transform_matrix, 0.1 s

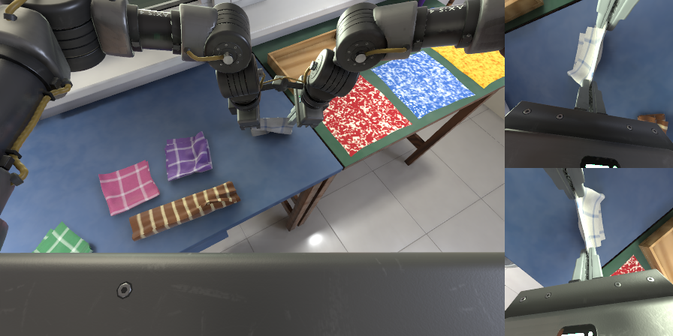R 548 -109 878, 24 23 -94, 97 4 25, 3. L 546 -6 878, 27 -15 -95, -96 -4 -26, 3. Base. Head 0 62. Camera 115 0 1410, 47 0 -88, 0 -100 0
right matrix: -0.100 0.966 0.238 0.548 0.972 0.044 0.229 -0.109 0.211 0.254 -0.944 0.878; gripper: 0.003
left matrix: -0.002 -0.963 0.268 0.546 -0.987 -0.041 -0.153 -0.006 0.159 -0.265 -0.951 0.878; gripper: 0.003
base: 0.000 0.000 0.000
head: -0.001 1.081

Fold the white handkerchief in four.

right matrix: -0.106 0.959 0.262 0.532 0.972 0.044 0.229 -0.109 0.208 0.279 -0.937 0.865; gripper: 0.006
left matrix: -0.006 -0.956 0.292 0.530 -0.987 -0.041 -0.153 -0.007 0.159 -0.290 -0.944 0.865; gripper: 0.004
base: 0.000 0.000 -0.001
head: -0.004 1.082
